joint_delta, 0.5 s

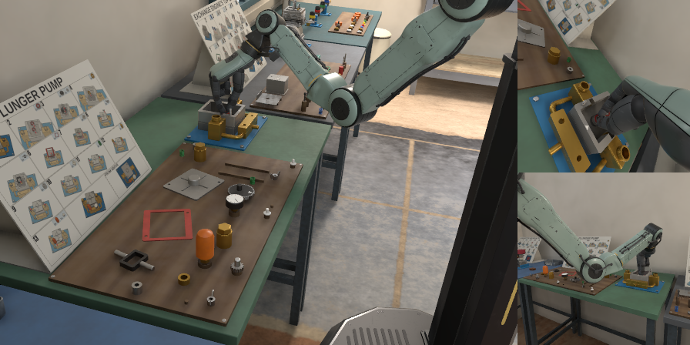R joints 48 32 86 32 -98 -52, 577 -371 867, 0 0 -100, 97 25 0, 0, tips 18 49 148, 23 68 150, 8 54 76, -14 51 67. Torso joints 575. Base. Camera 496 1088 1458, -2 -88 -48, -100 -1 6

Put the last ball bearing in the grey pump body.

R501496497504505499500t504522491i503480491m500500500r500500500 B500500500
